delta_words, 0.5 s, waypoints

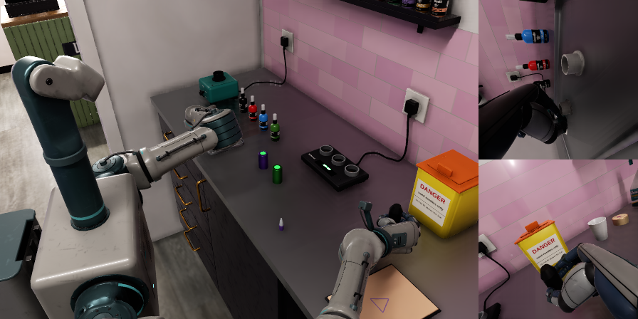R 344 718 730, 16 42 89, 98 0 -18, 26, tips 15 24 122, 24 66 123, 6 65 123, -8 29 64, -17 31 57. L -169 780 1351, -41 61 67, -85 1 -53, 0, tips 15 -38 122, 16 -61 122, 7 -33 70, -8 -29 64, -17 -31 57. Camera 798, -4 58 82, 100 6 0

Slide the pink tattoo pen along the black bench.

R away 1 close 14t501519494i498492498m500491497r500500499l501500501 L down 1 away 1 tipaway 0 open 16t500516500i499489501m500498509r499499510l499500506
